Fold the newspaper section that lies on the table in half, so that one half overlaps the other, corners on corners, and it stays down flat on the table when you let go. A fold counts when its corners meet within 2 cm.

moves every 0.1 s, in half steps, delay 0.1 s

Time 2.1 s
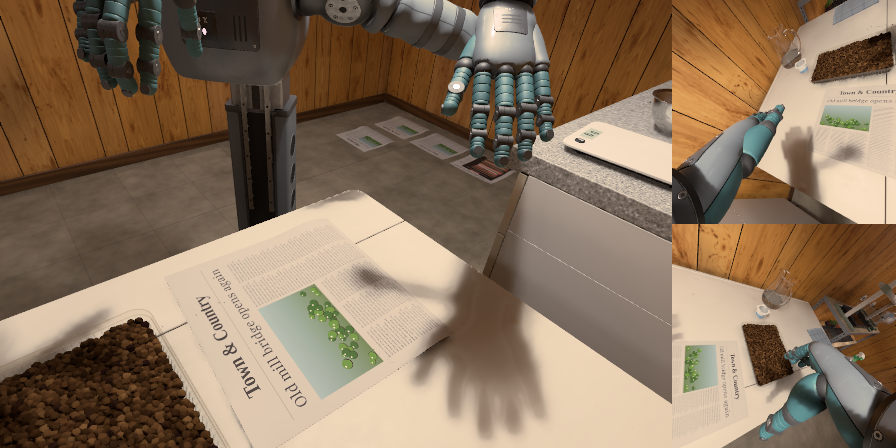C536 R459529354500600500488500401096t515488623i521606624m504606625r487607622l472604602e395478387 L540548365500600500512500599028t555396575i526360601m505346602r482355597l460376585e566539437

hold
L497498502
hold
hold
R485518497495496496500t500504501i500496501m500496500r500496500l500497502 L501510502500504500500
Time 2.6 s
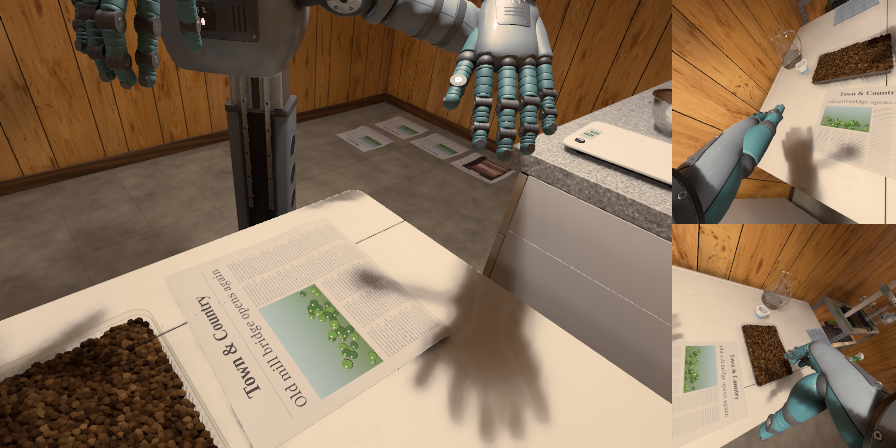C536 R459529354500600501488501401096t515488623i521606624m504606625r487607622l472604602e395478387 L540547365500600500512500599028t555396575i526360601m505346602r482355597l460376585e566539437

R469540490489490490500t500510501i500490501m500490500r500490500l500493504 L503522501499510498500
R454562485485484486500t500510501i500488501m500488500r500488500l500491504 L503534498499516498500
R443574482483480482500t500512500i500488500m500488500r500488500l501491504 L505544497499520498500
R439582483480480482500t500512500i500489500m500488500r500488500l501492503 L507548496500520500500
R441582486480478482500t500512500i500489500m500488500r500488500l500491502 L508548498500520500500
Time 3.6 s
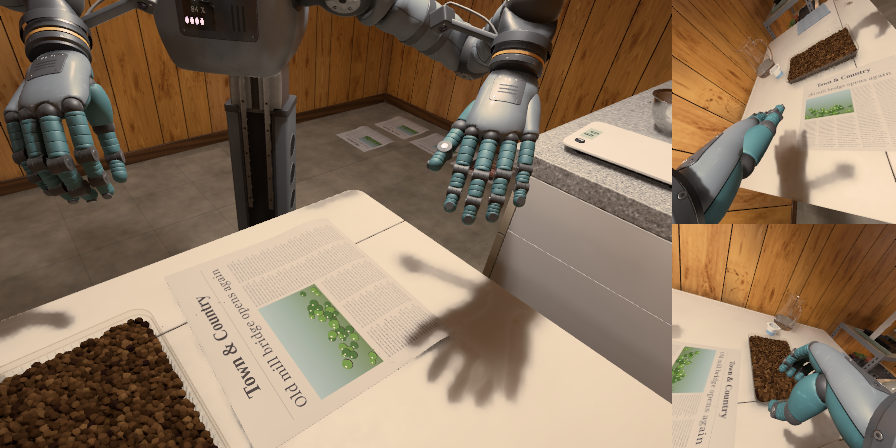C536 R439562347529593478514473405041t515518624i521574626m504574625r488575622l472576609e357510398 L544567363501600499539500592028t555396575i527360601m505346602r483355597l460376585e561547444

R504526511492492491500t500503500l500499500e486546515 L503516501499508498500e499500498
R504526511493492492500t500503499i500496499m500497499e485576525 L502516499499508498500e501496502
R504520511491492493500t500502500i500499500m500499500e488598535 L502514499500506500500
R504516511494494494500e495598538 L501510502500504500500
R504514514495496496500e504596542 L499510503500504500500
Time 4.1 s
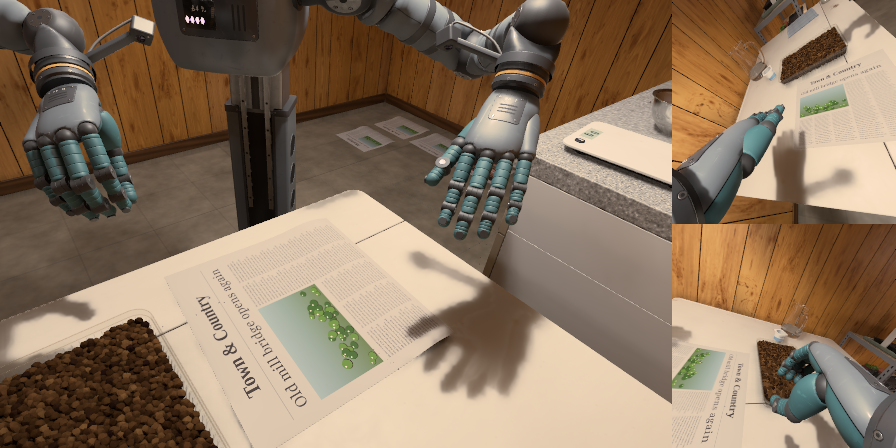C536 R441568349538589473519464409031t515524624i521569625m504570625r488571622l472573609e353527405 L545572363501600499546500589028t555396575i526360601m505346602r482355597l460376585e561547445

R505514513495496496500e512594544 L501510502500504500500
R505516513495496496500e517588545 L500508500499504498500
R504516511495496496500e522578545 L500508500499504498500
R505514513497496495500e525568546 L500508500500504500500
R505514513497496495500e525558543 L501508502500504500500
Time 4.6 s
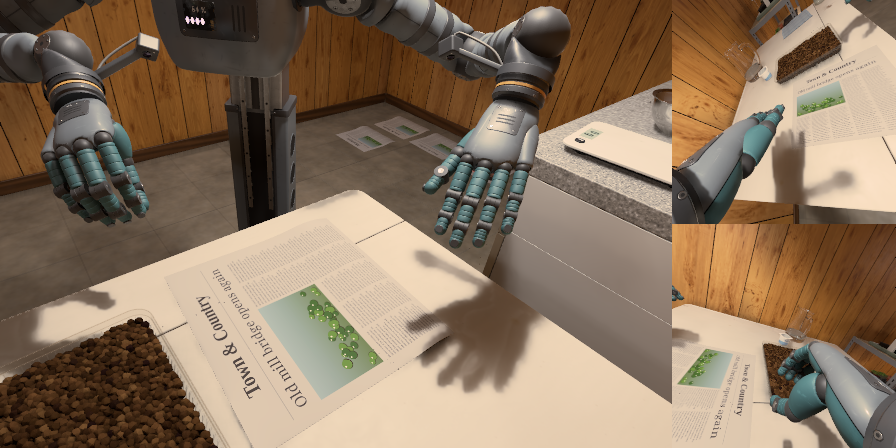C536 R443572352542586471522460411032t515524624i521570626m504570625r488571622l472573609e356551417 L545575363502600499550500587028t555396575i526360601m505346602r482355597l460376585e561547445

R505516513495496496500e523548540 L501508502500504500500
R506516515495496496500e524542541 L498510501498504501500
R513522527493494492500e535552563 L500516500497508499500
R520532542489490490500e542554587 L504524500499512498500
R521540551487488489500e536540593 L504530500500514500500
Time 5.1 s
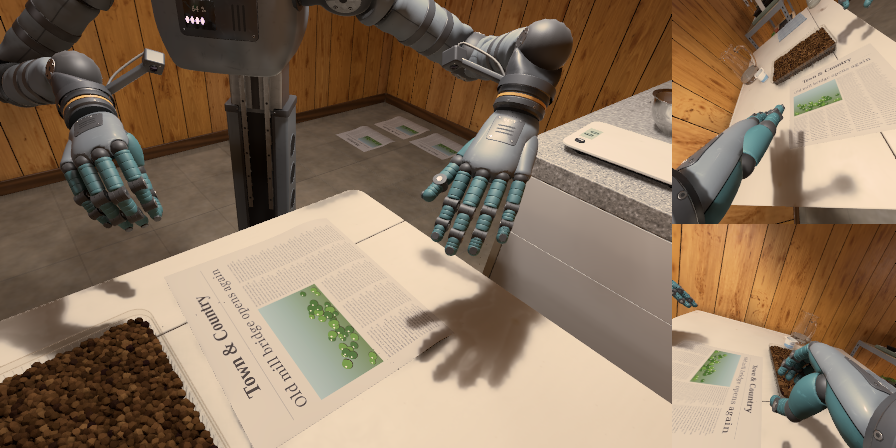C536 R446578357549582469524454415031t515524624i521570626m504570625r488571622l472573609e366569435 L546579362502600498555501584028t555396575i526360601m505346602r483355597l460376585e560548444

R520544565487486489500e522516596 L505536497500516500500
R517548580486484488500e507492595 L505542497499518498500
R516550590485484486500e494476585 L507546496499520498500
R515550593486484485500 L507546496499520498500
R521548590485482483500 L507546496499520498500
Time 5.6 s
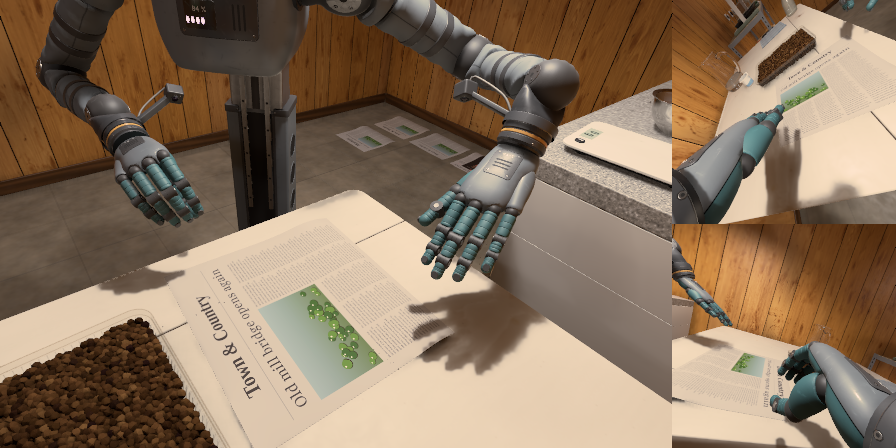C536 R452590377562571466529439426031t515524624i521570626m504570625r488571622l472573609e368566459 L548590361502600498568500573028t555396575i526360601m505346602r482355597l460376585e561549441

R526548587484482484500 L507546496499520498500
R533550583484482484500 L507548496497520499500
R535552579483480482500 L508546498497520499500
R531544565484482484500 L506540499500516500500
R527534549488486488500 L503530498500514500500
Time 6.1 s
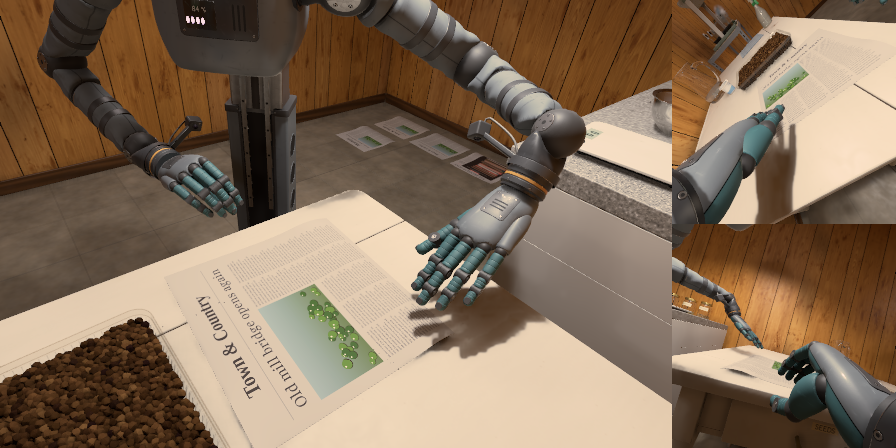C536 R461603400577555468530425442031t515524624i521570626m504570625r488571622l472573609e367567458 L550604360502600497581500559028t555396575i526360601m505346602r483355597l460376585e561550436

R516520528494492494500 L500516500
R504506511
hold
hold
hold
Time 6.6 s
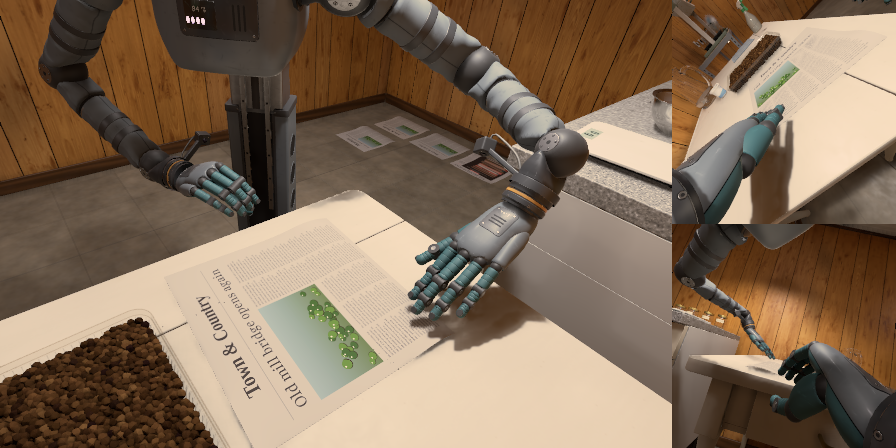C536 R464607405581551470530421446031t515524624i521570626m504570625r488571622l472573609e368568456 L551607359502600497583500555028t555396575i526360601m505346602r482355597l460376585e561551435

hold
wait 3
R500500500 L496516500500502500500
R502500496 L496536498e497506490
R503500494 L496544498
R503500494 L497542502
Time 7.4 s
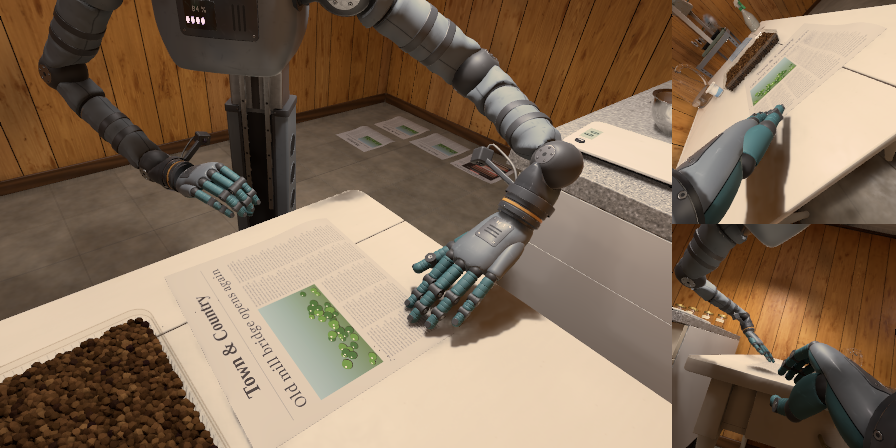C536 R464607404581551470530421446031t515524624i521570626m504570625r488571622l472573609e369568456 L550612358501600496584501554030t555396575i526358599m505344599r483355597l460376585e560552433

R503500494 L494534517501502497500i500500499m499503504
R505500492 L489524532506504494500i501500500m499506507
R504500491 L481520546508508493500i503501501m501507509
R503500494 L476518558508510490500i504502501m502509511r501502502
R503500494 L475516564508512490500i504503501m503510512
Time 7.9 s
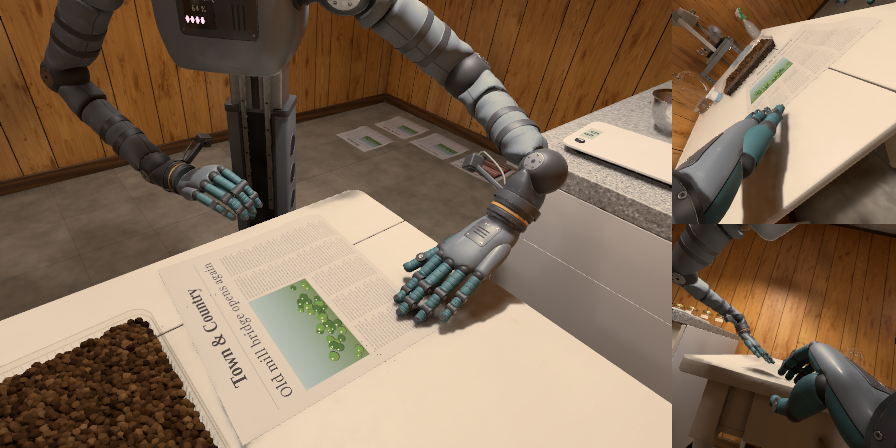C536 R465607401581551470530421446031t515524624i521570626m504570625r488571622l472573609e370570455 L546615365498600493585506552034t555396575i524354593m502341594r481354596l460376585e558554440

R503500494 L477516563508512490500i505503502m503512514r502503503
R503500494 L480516553508510490500i505504502m503513515
R501500495 L485516541510508489500i503504503m504514516r502503504
L491516528510508489500i502503503m504515517
Li502502502m505517518
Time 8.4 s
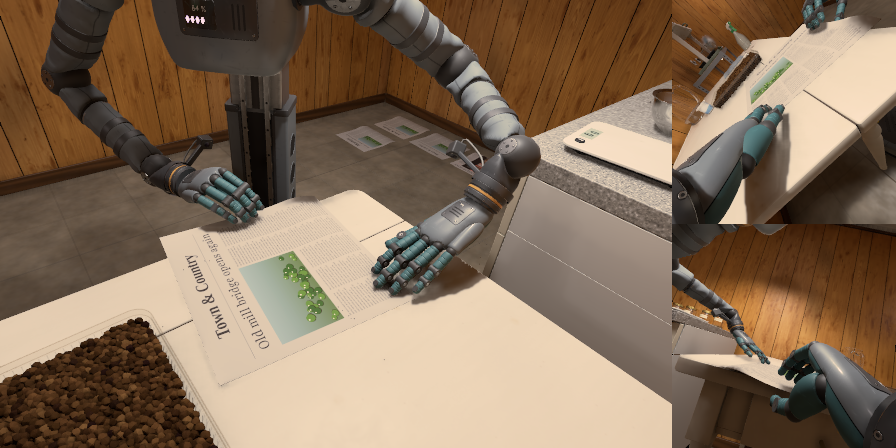C536 R466607400581551470530421446031t515524624i521570626m504570625r488571622l472573609e370570454 L541615374498600492588506547033t555396575i528355593m502341595r482354596l460376585e556554448

Li501502503m505518519
L502516511i501502504m505519519
Li500503505m505520520r502503503
Li500505506m505521521r503503503
Li499505506m506522521
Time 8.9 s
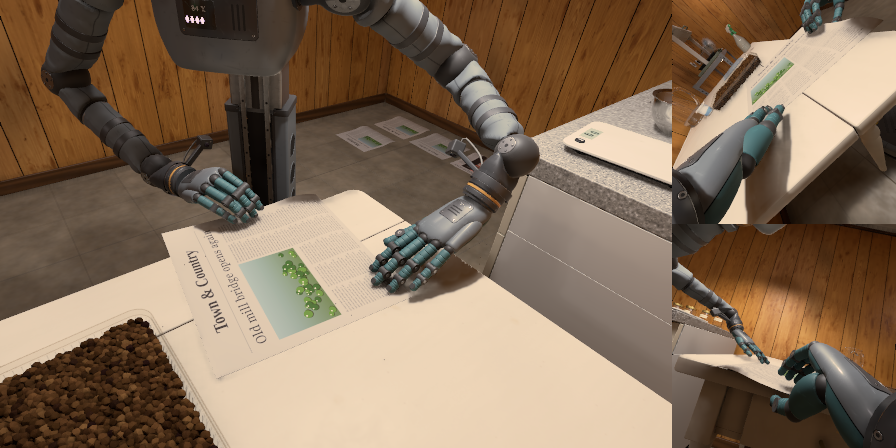C536 R466607400581551470530421446031t515524624i521570626m504570625r488571622l472573609e370570454 L541614375497600492588507546032t555396575i529356595m503343597r482356598l460376585e556553449

Lm506522521
Li499504505m506523521
Li498504505m507523521r501501501
Lm507524521r501500501
Lm507525522
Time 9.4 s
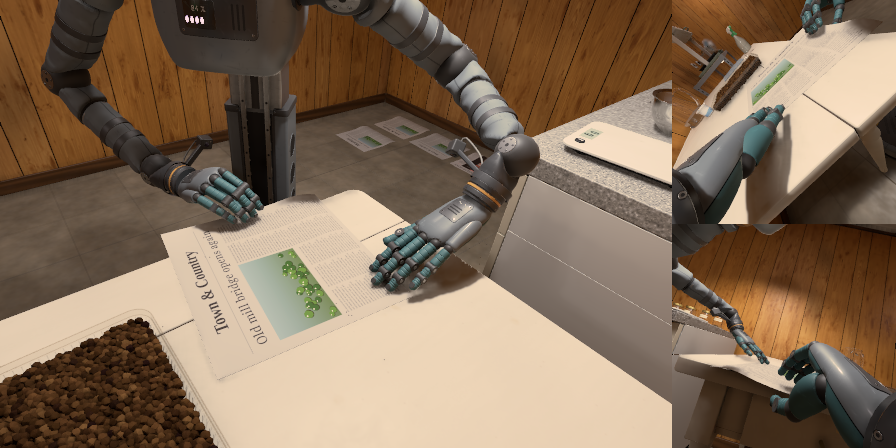C536 R466607400581551470530421446031t515524624i521570626m504570625r488571622l472573609e370570454 L541614375496600492588507546031t555396575i528357597m503344599r484356599l460376585e556554449

Li497503504r500500501
L505520513511502487500m508526522r499500500
Lm508526522r499499498
Li497503503m508527523
L506522510r498498497
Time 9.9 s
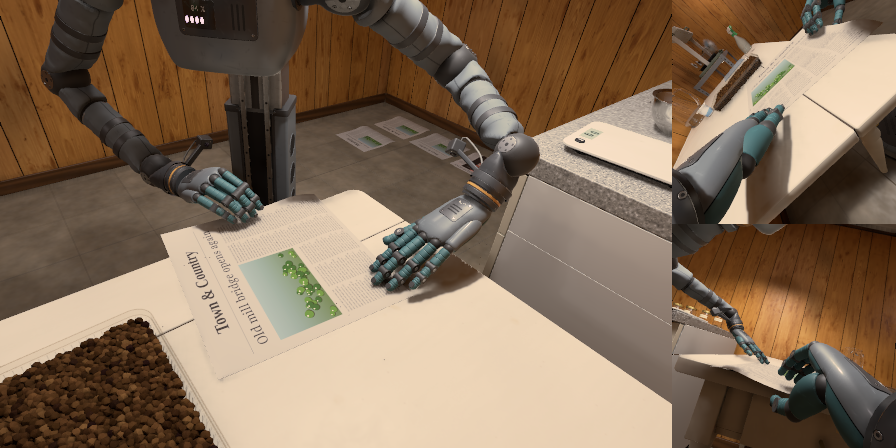C536 R466607400581551470530421446031t515524624i521570626m504570625r488571622l472573609e370570454 L541614375496600492588507546030t555396575i527357598m503345600r484357600l460376585e556553449

Lm509528523
Lr498497496
Li498502502r499497495
Li498501501m508529523r499497494
Lm508529523r500497496
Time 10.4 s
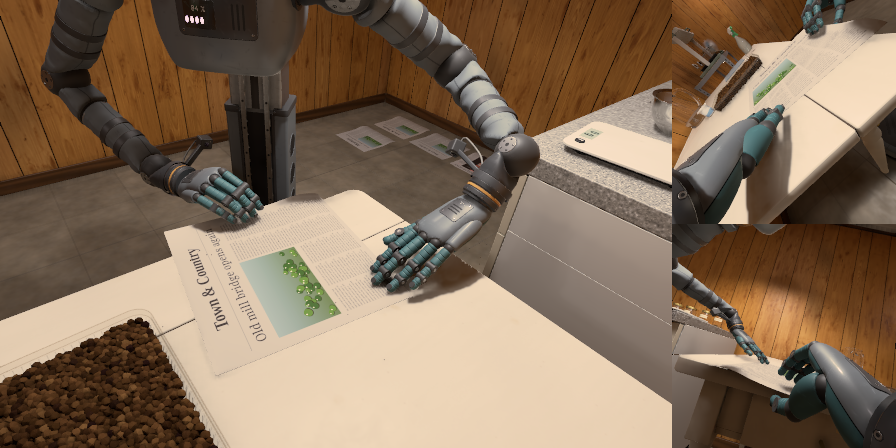C536 R466607400581551470530421446031t515524624i521570626m504570625r488571622l472573609e370570454 L541614374496600492588508547030t555396575i527358598m504345600r482356599l460376585e556554449

Lr500498497
Li498501501m508530523
Rt500501500i500498500m500499500r500499500l500499500
R505496497t500505500i500494500m500495500r500495500l500495500 Li498500501r500498497
R512492493m500495500r500495500 Li499500500m508530523
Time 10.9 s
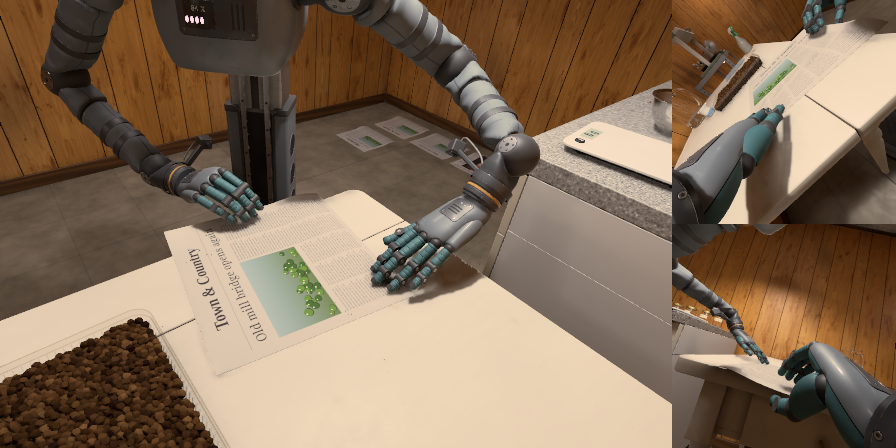C536 R466607400581551470530421446028t515525624i521568626m504569625r488569622l472572609e371571454 L541614374496600491588508547030t555396575i525357598m505346601r483357600l460376585e556554449

R510492494t500505500i500494500m500495500r500495500l500495500
Rt500505500i500494500m500495500r500495500l500495500 Li501500500
Rt500504500i500494500m500495500r500495500l500495500 Li501501501m506529523
Rt500504500i500494500m500495500r500495500l500495500 Li501501500
Rt500505500i500494500m500495500r500495500l500495500 Li501500499
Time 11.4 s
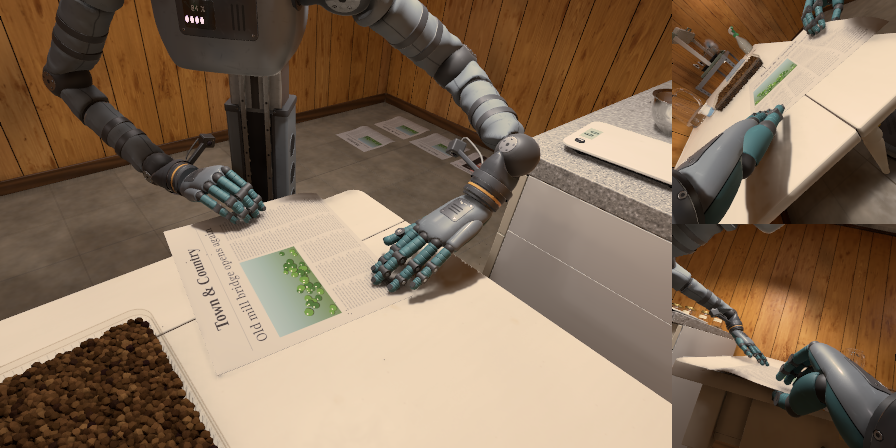C536 R468605399581551470530421446013t515532624i521559626m504561625r488562622l472564609e371571453 L541614374495600491588508547029t555396575i525358599m506346601r483358601l460376585e555554449

Rt500505500i500494500m500495500r500495500l500495500 Li501500499
Rt500505500i500493500m500495500r500494500l500495500 Li502500498m505529522
R502500499t500505500i500493499m500494500r500494500l501495500 Li502500498
R504488495505502501500t500505500i500494499m500494500r500494500l501495500 Li502500497
R506470490512502505500t500506499m500494499r500493499l500495500 Li502499495m504529522
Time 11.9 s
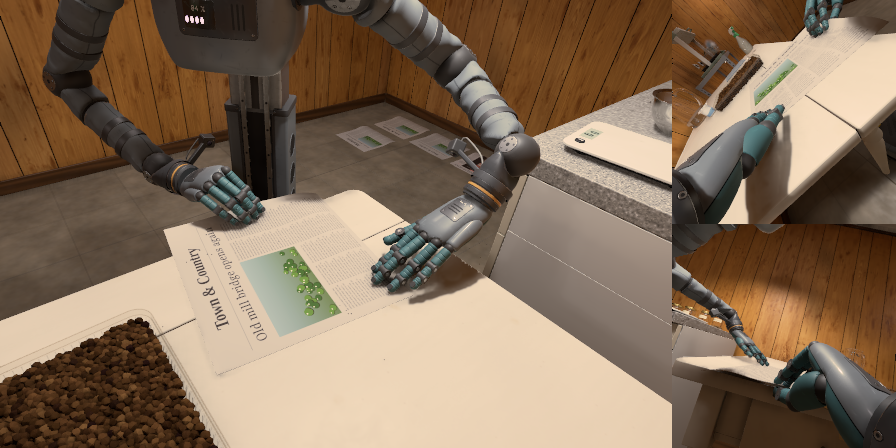C536 R468604399580552470530422445000t515537625i521551626m504552626r487553622l473555609e371571454 L541613374495600491588508547029t555396575i526358599m506346601r483358601l460376585e555554449

R509454481521502508500t500508499m500494499r500494499l500495500 Li502496491
R514440476528504512500t500511497i499495498m500498499l500495500 Li500498498
R516436472530504512500t501520493i499490496m500496497
R518444471532504511500t503528488i498485493m501493496 Li499502504m504529523
R518454468533504513500 Li499502504
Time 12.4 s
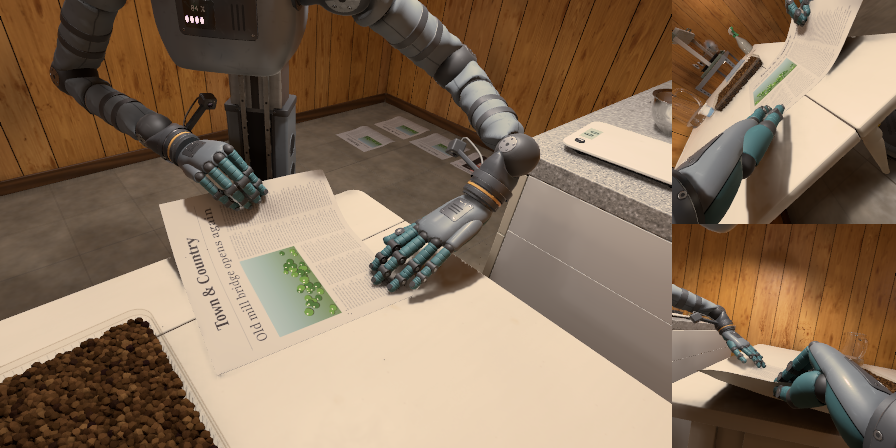C536 R471590393574565483535441427000t515538625i522549625m504549625r487547621l472549609e375572458 L541614374495600491588508547030t555396575i527356595m505346601r483358601l460376585e555554449

R517460467531504514500 Li500501502
R517466467531504514500 L505522513512504486500i500500501
R517470467533504513500e582542450 L507522512
R517474467533504513500 L506522510512506486500m504530523r500496495
R519478470533504513500e568522414 L508522509
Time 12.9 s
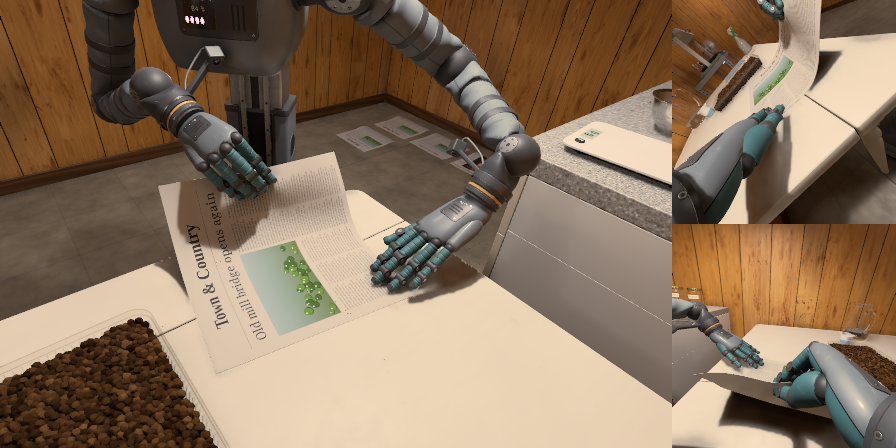C536 R476580384565576502537471412000t516539625i523549625m505549625r487547621l472549609e396583448 L541614374495600491589508545030t555396575i527356597m505345601r483357600l460376585e556554448

R522484471531502514500e551510401 L508522509512506486500
R522488471531502514500e538498394 L508522509511506484500r499498498
R522494471533504513500e531488398 L507522508511508484500
R523498472533504513500e529482407 L509522507512512486500r500498498
R521504473531504514500e526476418 L510524506512512486500r500499498
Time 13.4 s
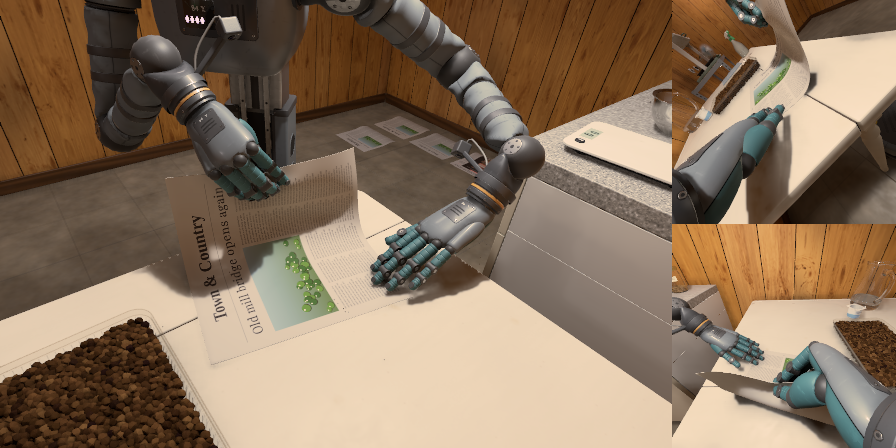C536 R481578378557579522536500407000t516539625i523549625m505548625r487547621l472549609e405583426 L541614373495600491591508542030t555396575i527356597m504346601r482354597l460376585e556553447

R521508473531504514500e521472425 L512524505511512484500
R521512476530504512500e517470434 L511522503511514484500
R520518479530504512500e515472442 L511522503511516484500r500499498
R518524480530502512500e514472450 L511522503509516483500
R517528481532504511500m500495497e513470455 L510522501509516483500
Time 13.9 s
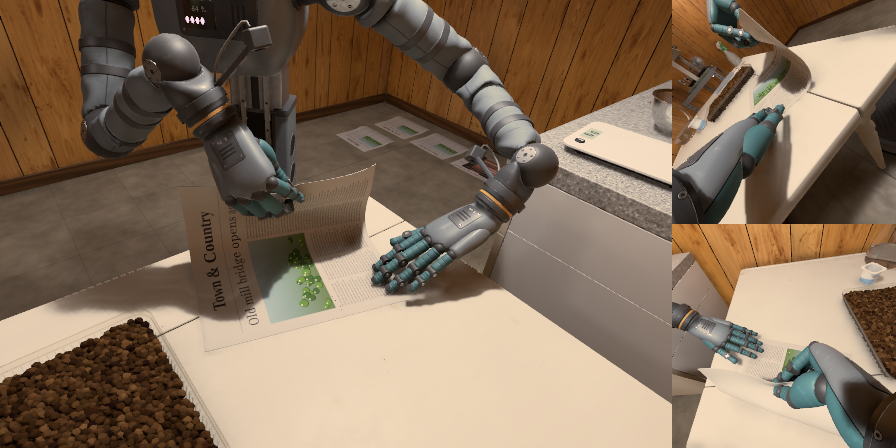C536 R487582371547575546531536412000t516539625i523549625m505548625r487547621l472549609e411574403 L543614370494599492595508530030t555396575i527356597m504346601r483357600l460376585e558553440

R512526486528504512500e507472461 L511522503510514482500
R509520492521502508500e502476468 L510522506510512482500
R504512495512502505500e498484480 L509522507
L508522509509506483500
L507522512509504483500r499497496
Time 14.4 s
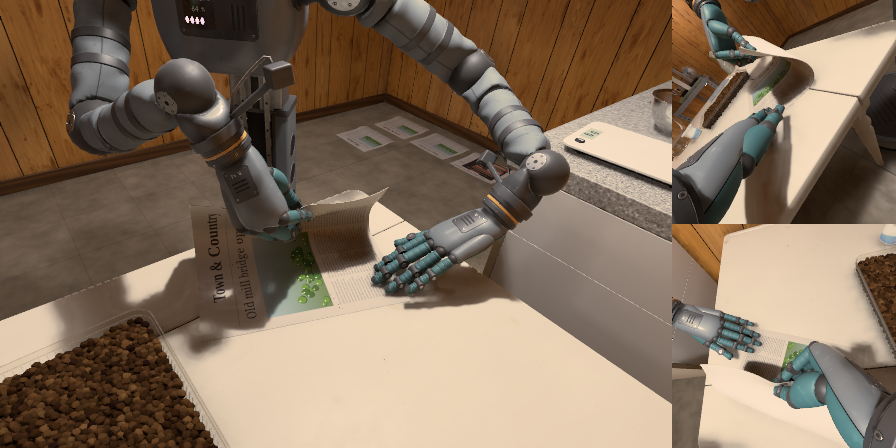C536 R490586369543569558526552419000t516539625i523549625m504548625r487547621l472549609e412569396 L544614369493599492597508523030t555396575i527356597m504346601r483357601l460376585e559552436

hold
Lr500497497
hold
Lm505530523r500497497
Lr500498497
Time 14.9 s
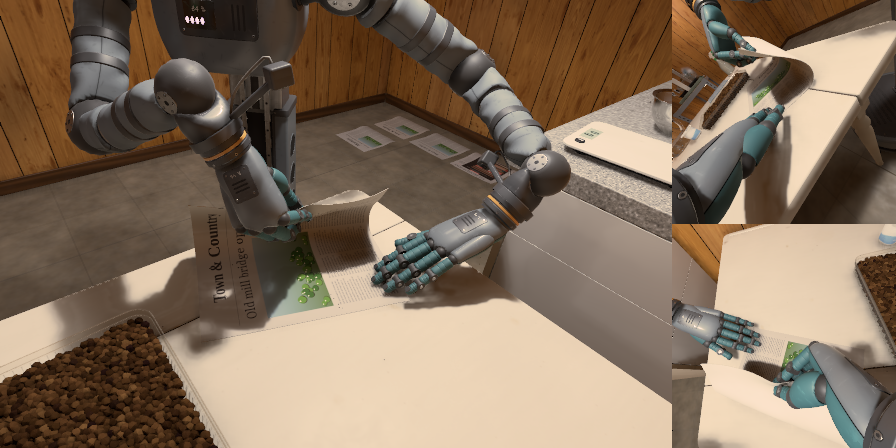C536 R490586369543569558526552418000t516539625i523549625m504548625r487547621l472549609e412569396 L544614369493600492597508523030t555396575i527356597m504346601r483355597l460376585e559552436

hold
hold
R503506494506500503500 Lr500499498
R505516485513500506500e510480478 Lr500499498
R510530478519500509500e510468466 Lm506529523
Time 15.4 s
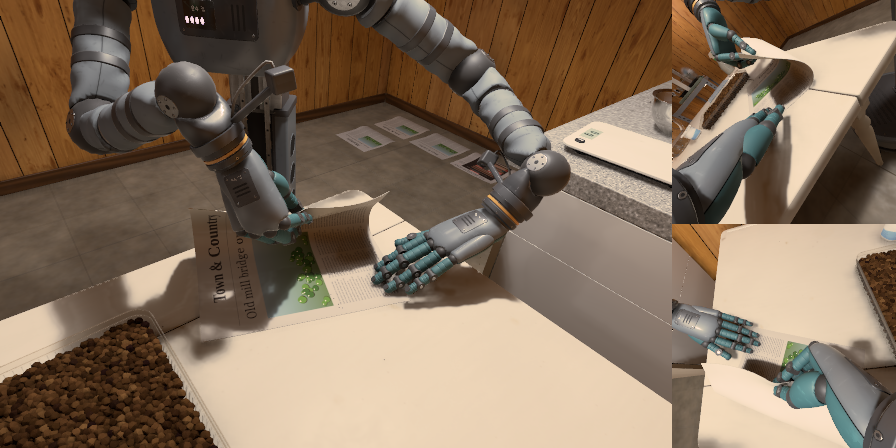C536 R490588367542567561525556421000t516539625i523549625m504548625r487547621l472549609e413567394 L544614369494600493597508523030t555396575i527356597m504346601r483357600l460376585e559552436

R513546471523500512500e516458460
R511562468524500509500e524458465
R508570470520500507500e527464475
R503558482e517478485 Lr499497496
R500538496503502501500e503490494 L505518513r499497495
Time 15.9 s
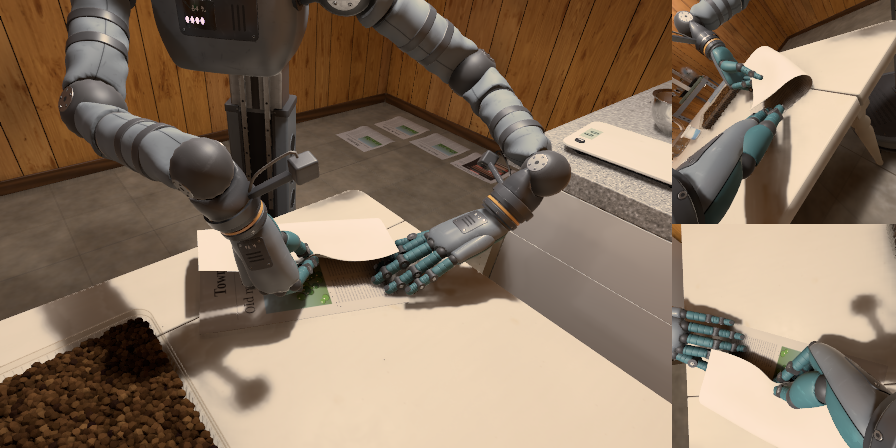C536 R493603360537557573520572433000t516539625i523549625m504549625r487547621l472549609e419557386 L544614369494600492597508523030t555396575i527356597m504345600r483357600l460376585e559552436

R498520501 L498500513m505530523r499496495
L502482511r500497496
L539484514502500483500
R493512504 L578488522496498486500m504520514r500499498
L572470536498498489500m500516511
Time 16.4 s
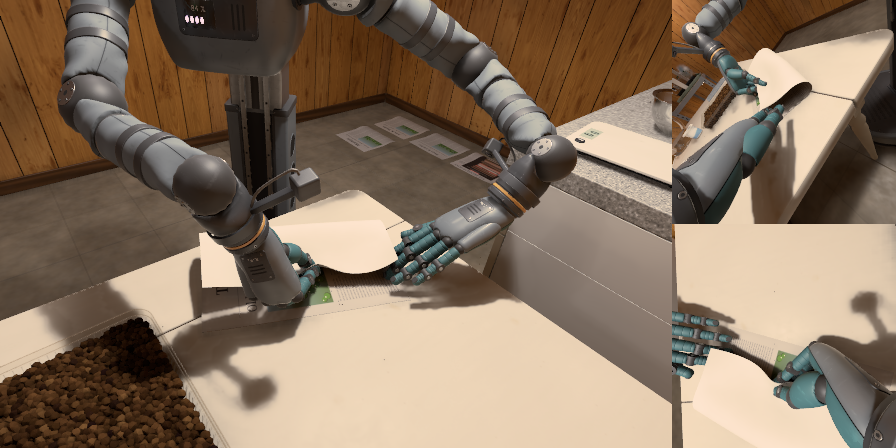C536 R493603360537557573521571433000t515539625i523548625m504547624r488543619l472549609e419556385 L551609371499600491597504524022t555396575i527357597m510362616r483357600l460376585e561550439

L543444549499498491500m501510506
L505432560500496493500m498495497
L474436566501494497500m496480486e472508570
R493512504 L445452560502490499500m495479484e458526567
L422472546502486499500m497485487e447540557
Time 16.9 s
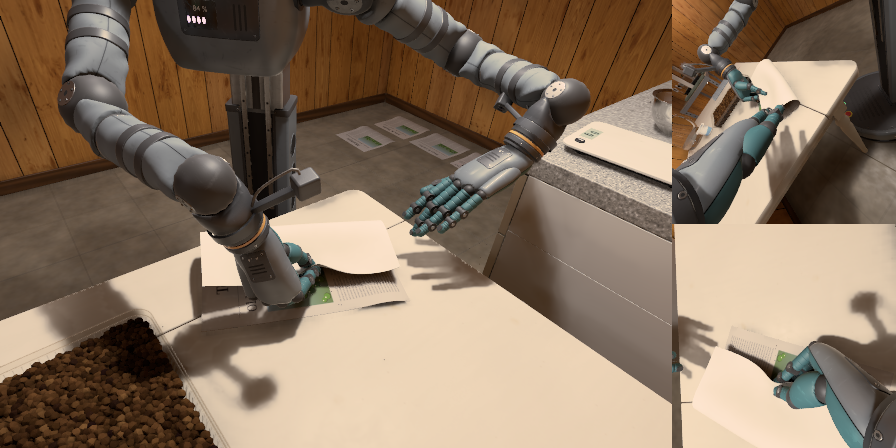C536 R493604360537557573521571433000t515539625i523548625m504547624r488543619l472549609e419557385 L551594386502600491596501529026t555396575i527357597m506355610r483358601l460376585e555550455

L408490522502484499500m498492492e452538537
L402502502500486500500r500497497
L398510493500492500500
L401516489501494502500r500497496
L403526485r500498497
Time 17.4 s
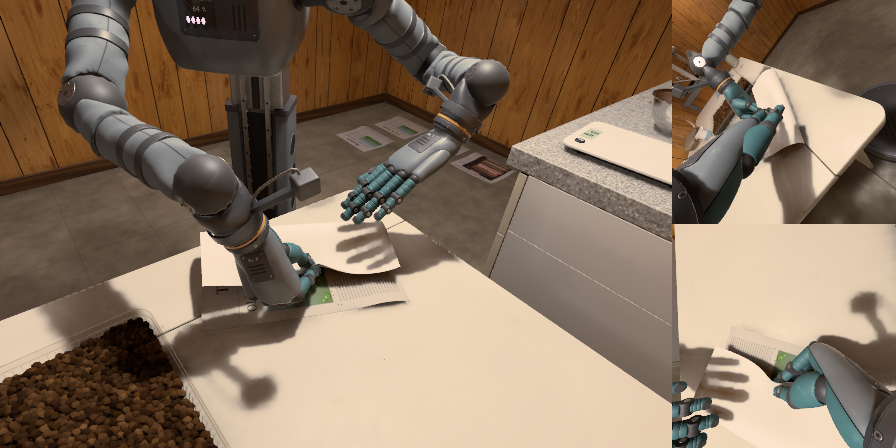C536 R493603360537557573521571433000t515539625i523548625m504547624r488543619l472549609e419557385 L525595387504600492592499539030t555396575i527357597m504347602r483355598l460376585e546557461

L410536486r500500499
L440546496
L469554507r500501501
L486554515
L494548517
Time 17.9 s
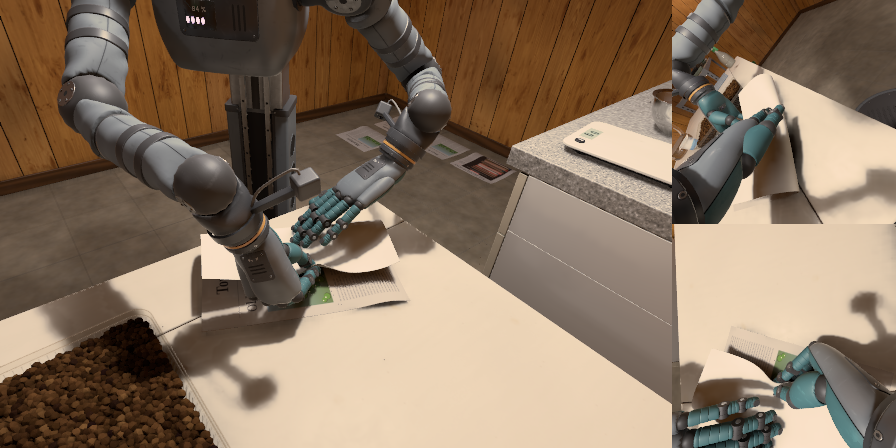C536 R493604360537558573521571433000t515539625i523549625m504547624r488543619l472549609e419557385 L510607387503600492592500540030t555396575i527356597m503346602r483355597l460376585e541562461

L500542516
L505536513m503502501
L501512509i503503503m504503503
L494486506i504505505m505504504
L485456502i505505506m505505506e509500488
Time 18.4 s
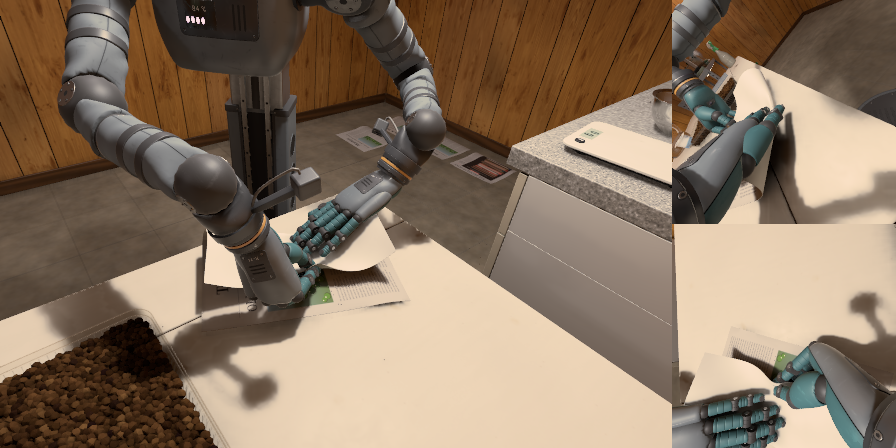C536 R493604360537558573520571433000t515539625i523548625m504546624r489542619l472549609e419557385 L510611388501600491591503541031t555396575i525355595m502345599r482355597l460376585e539562464

L472438496i504504504e515504477
L446452483i501500500m503502503e511520459
L421478472i499499499m499499499e498538441
L409492468m498498498e483550431
L413502470i499499499m497498498e471548436
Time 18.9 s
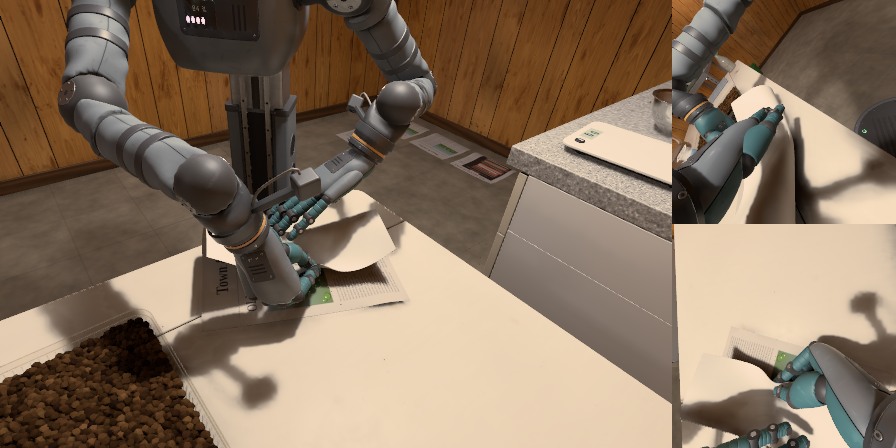C536 R493604360537558573520571433000t515539625i523548625m504546624r489542619l472549609e419557385 L494602382504600492592500540029t555396575i527357597m506348603r482355597l460376585e539569451

L445532489
L478562506m499499499
L499564514
L505546513
L501514509m501501501
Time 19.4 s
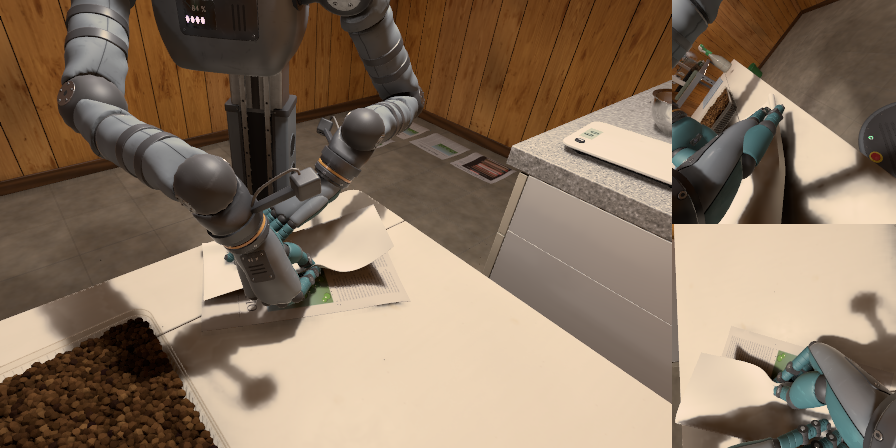C536 R493604360537558573520571433000t515539625i523548625m504547624r489543619l472549609e419557385 L487613381502600491591502541033t555396575i524354593m502344598r482355597l460376585e535572452

R493512504501500502500 L497484506i504503505m502503504
L503454505i505504506m503504504
L521436508i505504505m502503503e522492487
L553450515i502501501e532474511
L580476522i499499498e536456537
